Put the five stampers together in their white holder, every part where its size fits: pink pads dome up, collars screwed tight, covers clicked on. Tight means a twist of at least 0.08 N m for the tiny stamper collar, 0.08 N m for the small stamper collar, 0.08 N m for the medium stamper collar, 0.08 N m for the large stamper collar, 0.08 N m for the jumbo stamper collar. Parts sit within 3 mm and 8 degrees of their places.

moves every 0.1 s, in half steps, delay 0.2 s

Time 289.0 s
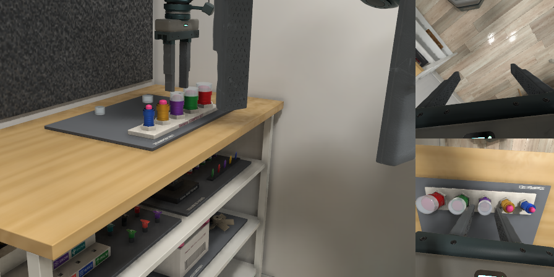C517 R481553549500600500448500415051e489444476 L516515325500600500562500422128e600460316

R439504635500506500500e477540618
R432512645501508502497
R431522649501506502500
R432530647501506502500
R435540642501506502500
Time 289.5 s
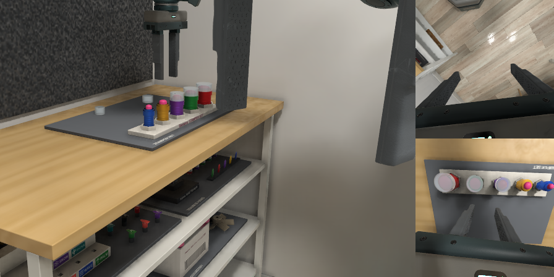C517 R471551569501600499445500416047e486448494 L516515325500600500562500422128e600460316

R440552633501506502500
R450560611501506504500
R463566585
R475560553
R486548527501502502500
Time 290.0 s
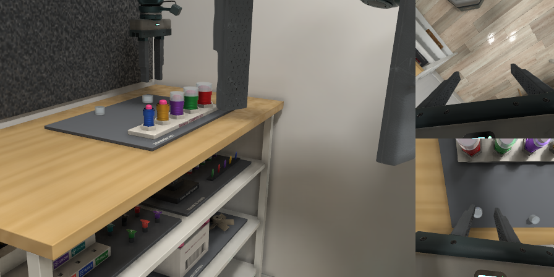C517 R458559595501600499442500419048e485463520 L516515325500600500562500422128e600460316

R495532511
hold
hold
hold
hold
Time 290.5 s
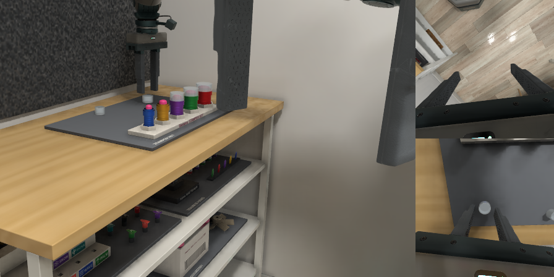C517 R455568602500600500440500420048e486472529 L516515325500600500562500422128e600460316

R502500499
R501504498
R502512499
R502520499
R502526499
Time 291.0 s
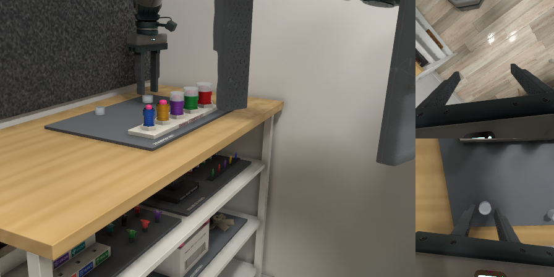C517 R455569602500600500440500420048e486472529 L516515325500600500562500422128e600460316

R502526501
R502522501
hold
hold
hold
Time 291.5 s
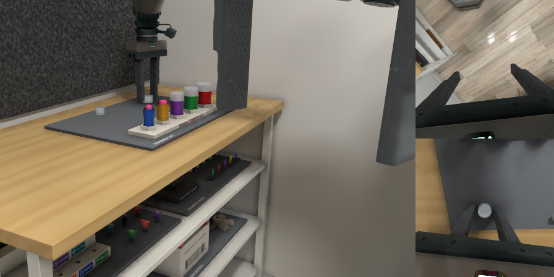C517 R455574602500600500440500420048e486475529 L516515325500600500562500422128e600460316

R504498499500500500460
R504498499500500500460
R502498499500500500461
hold
hold
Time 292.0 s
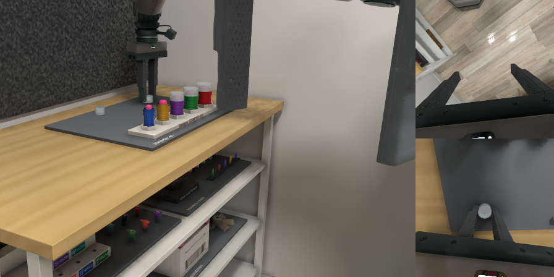C517 R455575602500600500440500420031e486476530 L516515325500600500562500422128e600460316

hold
R502484499
R503468497
R509440484
R514414464e492436452
R521402429
R529400398
R537414371500500500500
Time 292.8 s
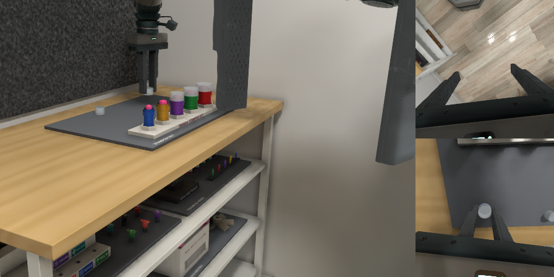C517 R456566599500600500440500420031e486471526 L516515325500600500562500422128e600460316

R541428356
R543446346
R547460341e512442346
R548474337e520450346
R548484337e526460348
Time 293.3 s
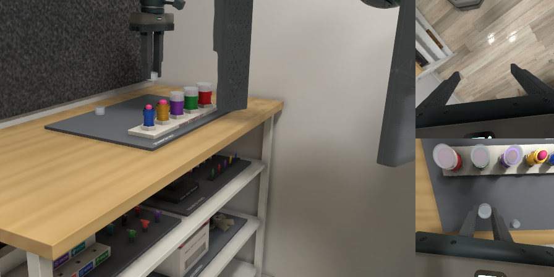C517 R461553577499600501440500420031e485454501 L516515325500600500562500422128e600460316

R547496341e531472355
R544506350e532484364
R538518372e529496385
R531526399e522506411
R521530435e511516443
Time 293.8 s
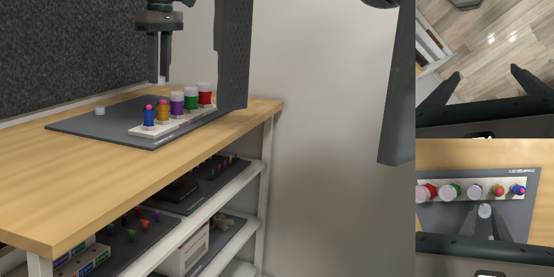C517 R469550547499600500440500420031e490445473 L516515325500600500562500422128e600460316

R512530464e504516470
R506520485
hold
hold
hold
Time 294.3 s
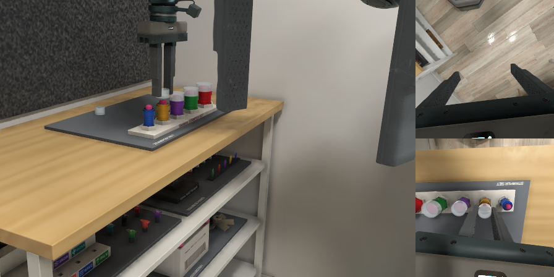C517 R473555533500600500440500420031e492446462 L516515325500600500562500422128e600460316

hold
R502500499
R502502499
R502506499
R502508499
R502510501
R502512501
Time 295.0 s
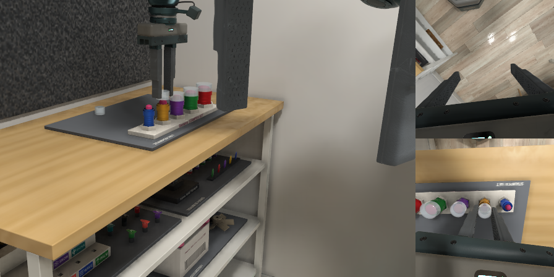C517 R473556533500600500440500420031e492447462 L516515325500600500562500422128e600460316

R502512501
R504512499
R504512499
R504512499
R502508501
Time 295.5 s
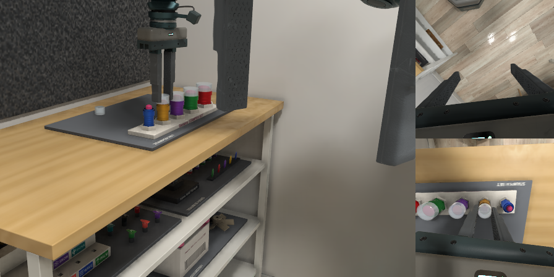C517 R473559533500600500440500420031e491449462 L516515325500600500562500422128e600460316

R502506501
hold
hold
R502498501
hold
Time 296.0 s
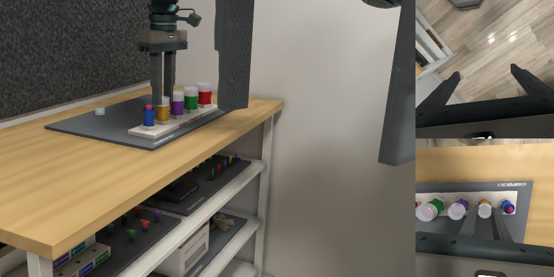C517 R473560533500600500441500420031e491449463 L516515325500600500562500422128e600460316

hold
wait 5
R502498501500500500515
hold
hold
hold
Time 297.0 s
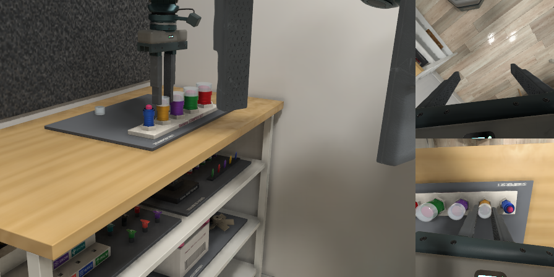C517 R473560533500600500440500420033e491449463 L516515325500600500562500422128e600460316

hold
R502490501
R498482501
R478472513500496500500
R448464532500494500500
R413466553500490500500
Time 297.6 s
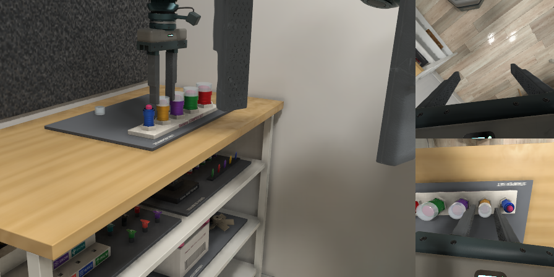C517 R473559533500600500440500420046e491449463 L516515325500600500562500422128e600460316

R385474575500488500497
R365488586500484500500e464546596
R355502592501484502500e462560612
R356516590501484502500e466570621
R363532586501484504500
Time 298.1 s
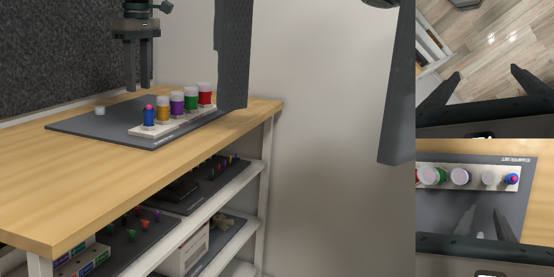C517 R454554545501600500447500415043e487452472 L516515325500600500562500422128e600460316

R383548572501486504500
R410562557501490504500
R443562536
R470552521
R487534509499498504500
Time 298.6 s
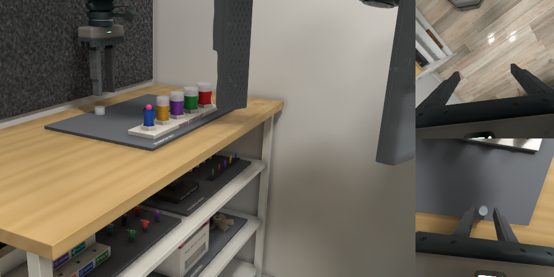C517 R430563559501600500455501411043e482467495 L516515325500600500562500422128e600460316

R496518501
hold
hold
hold
hold
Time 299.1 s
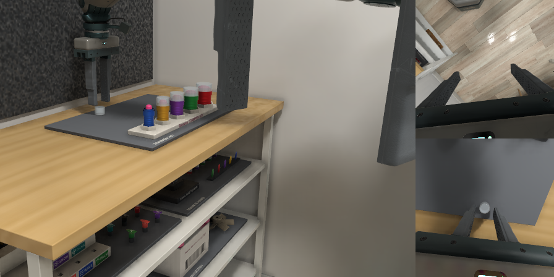C517 R427568561500600500456500410043e481474500 L516515325500600500562500422128e600460316

R504498501
R504504501
R504512501
R504520501
R502526499
R502526499
R502520499
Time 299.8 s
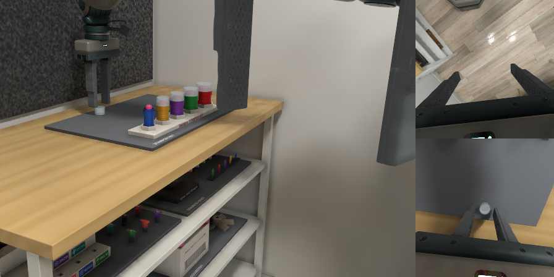C517 R427570561500600500456500410043e481475501 L516515325500600500562500422128e600460316

R502512499
hold
hold
R502498501500500500460
R502496501500500500460
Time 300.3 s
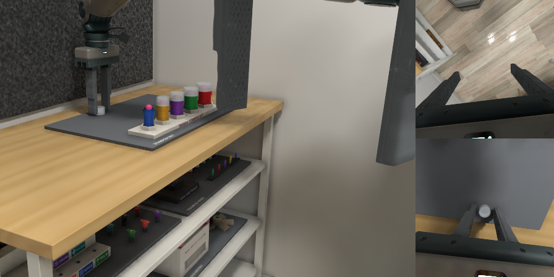C517 R427575561500600500456500410043e481478501 L516515325500600500562500422128e600460316

R504496501500500500462
hold
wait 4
R502484499
R505468497
R511438489
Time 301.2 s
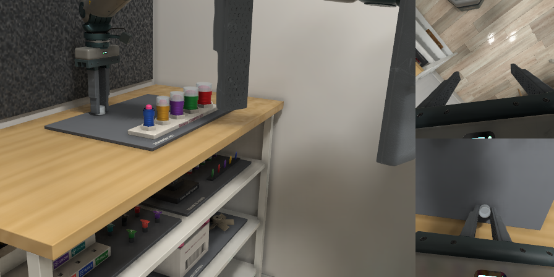C517 R427575561500600500456500410027e481478501 L516515325500600500562500422128e600460316

R525412476
R546396450
R572394426e518398393
R592408404e528398373
R606424390e537406363
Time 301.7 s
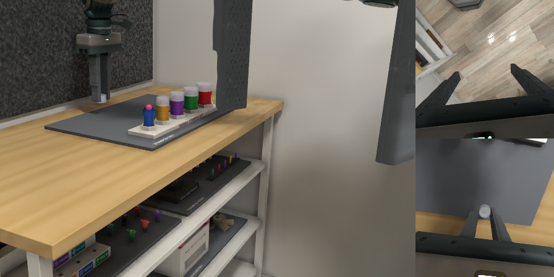C517 R430564558499600500456499410027e481469495 L516515325500600500562500422128e600460316

R613448381e544422361
R616464378e550438360
R615484380e552452369
R609498386e553464380
R594514403
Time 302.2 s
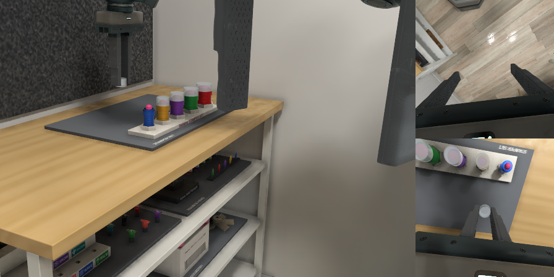C517 R448550538498600500456499410027e488450470 L516515325500600500562500422128e600460316

R576526423
R553532450
R530532473
hold
hold
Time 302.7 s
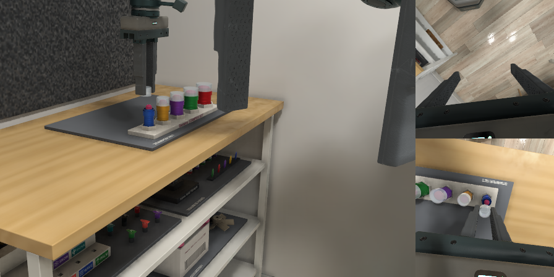C517 R465553520499600500456500410027e496446452 L516515325500600500562500422128e600460316

hold
hold
hold
R502500501
R502504501
R502506501
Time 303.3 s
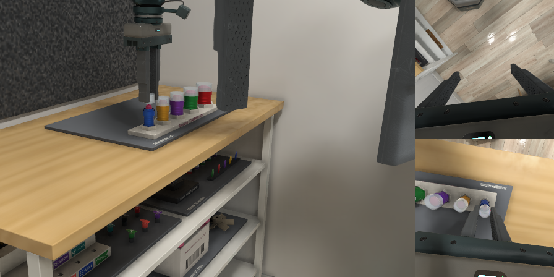C517 R466555519500600500456500410027e496447451 L516515325500600500562500422128e600460316

R502508501
R502510501
R502512499
R502512499
R502512501
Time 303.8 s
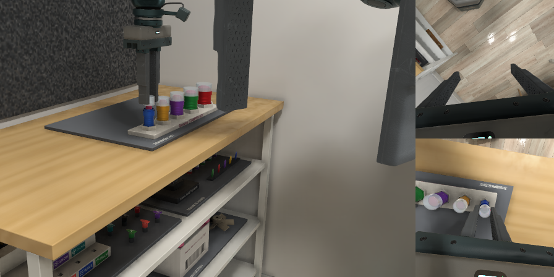C517 R466557519500600500456500410027e496448451 L516515325500600500562500422128e600460316

R502512501
R502512501
R502510501
hold
hold
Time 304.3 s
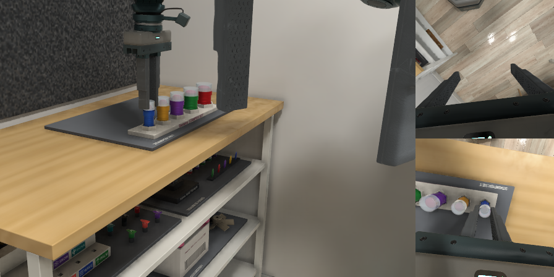C517 R466560519500600500456500410027e495450451 L516515325500600500562500422128e600460316

hold
hold
R502498501
hold
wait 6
R502498501500500500515
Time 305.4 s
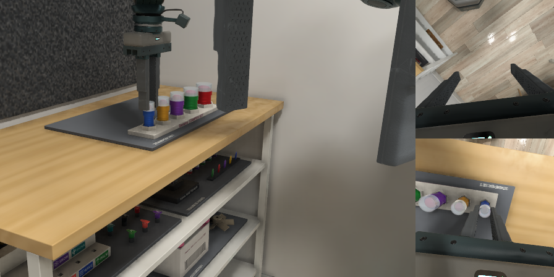C517 R466560519500600500456500410027e495450451 L516515325500600500562500422128e600460316

R502498501500500500514
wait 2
R502494499
R504484499
R504470499
R504446499
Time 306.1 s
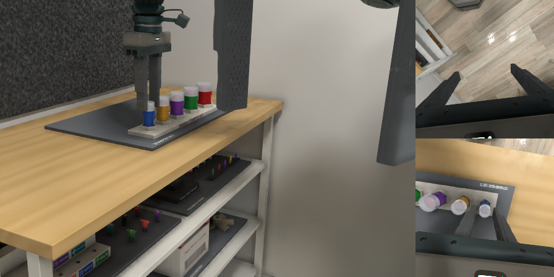C517 R466560519500600500456500410041e495451452 L516515325500600500562500422128e600460316

R508426500502500501515
R520406501
R538390504500500500521e540430484
R560380508e547418486
R574380509500500500506e553414487
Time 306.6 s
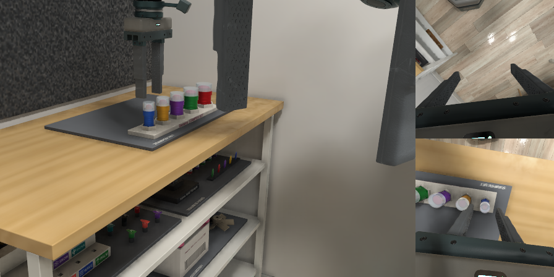C517 R467551519500600500456500410056e498445450 L516515325500600500562500422128e600460316

R578394509
R575414508
R559440505
R542460505
R526478505
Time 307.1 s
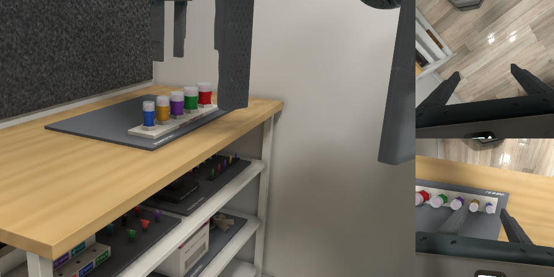C517 R479529520499600500456500410079e507429447 L516515325500600500562500422128e600460316

hold
hold
hold
hold
hold
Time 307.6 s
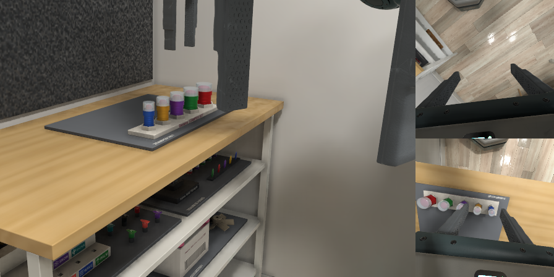C517 R484525521500600500456500410079e510426447 L516515325500600500562500422128e600460316

hold
hold
hold
hold
hold
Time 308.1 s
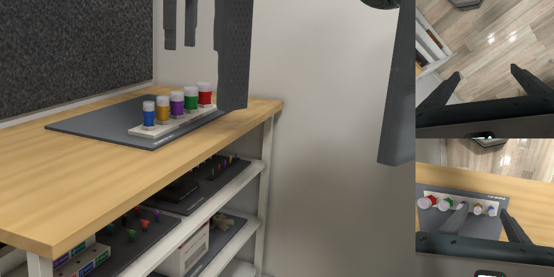C517 R484525521500600500456500410079e510426447 L516515325500600500562500422128e600460316

hold
hold
hold
hold
hold
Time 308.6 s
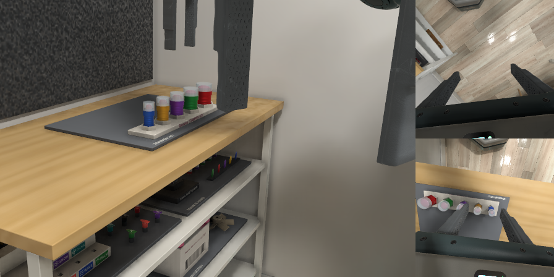C517 R484525521500600500456500410079e510426447 L516515325500600500562500422128e600460316

done
